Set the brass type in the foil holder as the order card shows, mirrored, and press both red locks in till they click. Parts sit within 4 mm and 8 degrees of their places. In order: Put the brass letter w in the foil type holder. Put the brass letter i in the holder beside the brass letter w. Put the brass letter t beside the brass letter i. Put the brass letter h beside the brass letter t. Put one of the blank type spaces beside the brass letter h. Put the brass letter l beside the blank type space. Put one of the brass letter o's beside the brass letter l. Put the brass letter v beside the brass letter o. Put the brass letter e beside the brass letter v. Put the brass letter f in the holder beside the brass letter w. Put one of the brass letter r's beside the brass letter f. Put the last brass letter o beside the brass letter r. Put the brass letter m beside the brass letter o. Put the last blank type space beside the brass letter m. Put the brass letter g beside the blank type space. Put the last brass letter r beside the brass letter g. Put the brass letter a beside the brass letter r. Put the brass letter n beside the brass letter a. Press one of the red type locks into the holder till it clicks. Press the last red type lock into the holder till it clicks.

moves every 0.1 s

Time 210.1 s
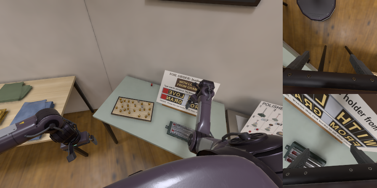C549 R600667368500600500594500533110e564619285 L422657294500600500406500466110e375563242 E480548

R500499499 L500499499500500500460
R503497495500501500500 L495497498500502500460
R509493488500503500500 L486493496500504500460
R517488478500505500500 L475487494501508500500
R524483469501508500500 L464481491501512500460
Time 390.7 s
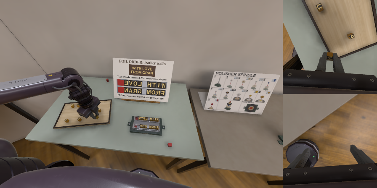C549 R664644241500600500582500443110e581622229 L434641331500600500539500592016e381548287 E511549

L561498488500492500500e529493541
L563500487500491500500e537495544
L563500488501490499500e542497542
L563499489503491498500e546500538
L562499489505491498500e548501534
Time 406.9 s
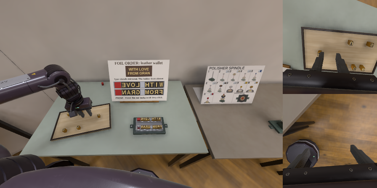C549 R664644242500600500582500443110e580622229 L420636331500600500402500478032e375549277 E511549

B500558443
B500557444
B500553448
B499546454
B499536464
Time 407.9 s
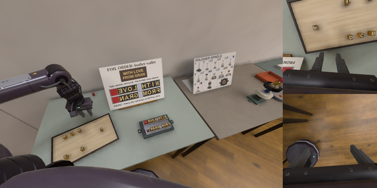C549 R665644241500600500582500443110e581621229 L421636331500600500402500478032e376549277 E511549

hold
hold
hold
hold
hold
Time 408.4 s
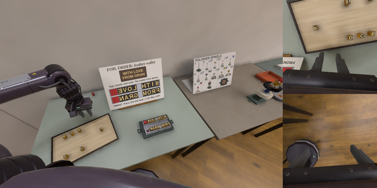C549 R664644241500600500582500443110e581622229 L421636331500600500402500478032e376549277 E511549

hold
L498501507501499500500
L494504516501497501500
L491506528502495501500
L489508538503494502500
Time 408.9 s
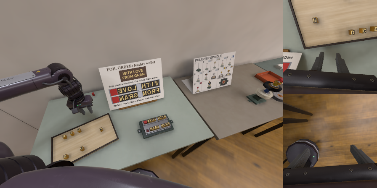C549 R664644241500600500582500443110e581622229 L419638338499600501403499474032e377548281 E511549

L487510545504493502500
L486511549504491502500
L485511551505491502500e523496533
L485511552505491502500
L484511551505491502500
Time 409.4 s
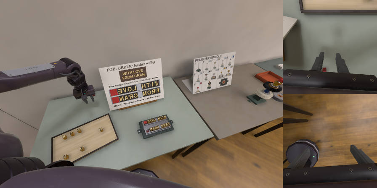C549 R664645241500600500582500443110e581622229 L411645365494600508409498459032e388546297 E511549

L485511551505492501500
L487509547505492501500
L488508542504493501500
L491506531503495501500
L494503520503496501500
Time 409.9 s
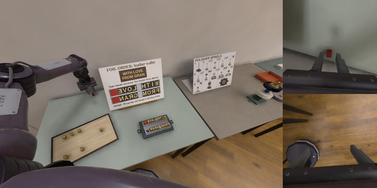C549 R664645241500600500582500443110e581622228 L404650389491599513415499447032e405553311 E511549

L496501509
hold
L499499499
hold
hold
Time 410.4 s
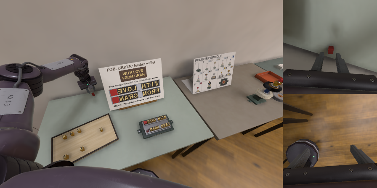C549 R664645241500600500582500443110e581622229 L403651392490598515416500445032e407554313 E511549

L498510499500501500500
L497520499500502500500
L498520498
L499513498
L500506499
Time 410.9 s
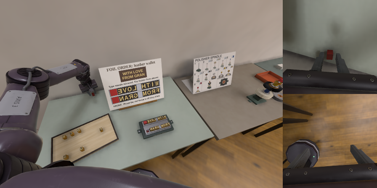C549 R664645241500600500582500443110e581622228 L402659392491598515415500447032e409558313 E511549

hold
L500499498
L499499498500500500468
hold
hold
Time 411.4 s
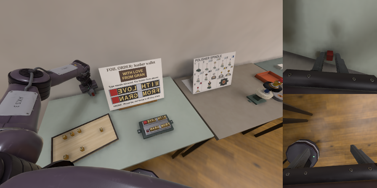C549 R664645241500600500582500443110e581622229 L402659392491598515415500447022e409559314 E511549

hold
hold
hold
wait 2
L500492499
L500485499
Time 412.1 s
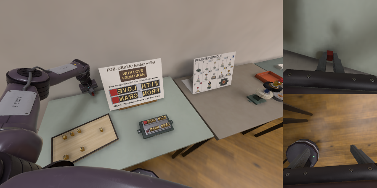C549 R664645241500600500582500443110e581622228 L402657392491598515415500447016e409558313 E511549

L500479498
L500474497
L501471489500503500500
L503472479500507500500
L506478466500512500500
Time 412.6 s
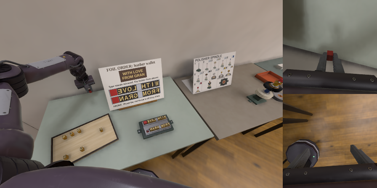C549 R664645241500600500582500443110e581622228 L404643386491598516412500453016e399550307 E511549

L509486455499515500500
L513493447499518500500
L517498443499521499500
L520500442500521499500
L523500443500521500500
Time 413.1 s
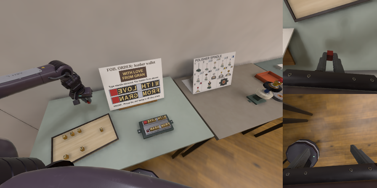C549 R664645241500600500582500443110e581622229 L412641357498598518401500488016e380549286 E511549

L528500444499521500500
L532501446499522499500
L536501449499522499500
L540500453499521500500
L544500457500521500500
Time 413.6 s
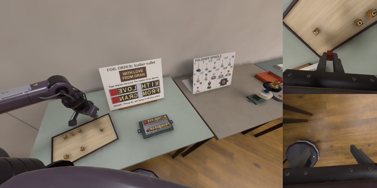C549 R664645242500600500582500443110e581622229 L432641329505598517404499529016e374552273 E511549

L548500462500521500500
Re500501500 L552500467499521500500e513492531
L554500472499521500500e521488543
L556499478500521499500e530487551
L559500482499521499500
